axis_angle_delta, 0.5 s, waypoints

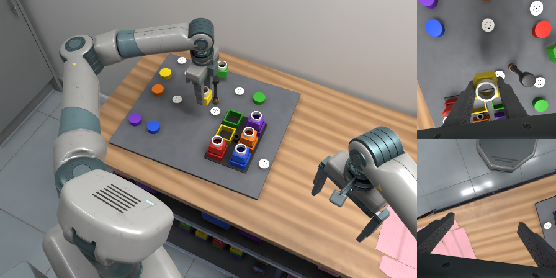R 509 -115 1098, 0 0 -100, 0 100 0, 128. L 544 459 938, 1 1 -100, 89 45 1, 43. Base. Camera 68 -253 1958, 31 46 -83, 81 -59 -2

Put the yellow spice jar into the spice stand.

right position: 0.0 0.0 0.0; rotation: -0.88 -0.47 -0.03 0.1
left position: 0.8 -10.3 -2.8; rotation: -0.12 0.23 0.97 2.9; gripper: 3.7
base: 0.0 0.0 0.0
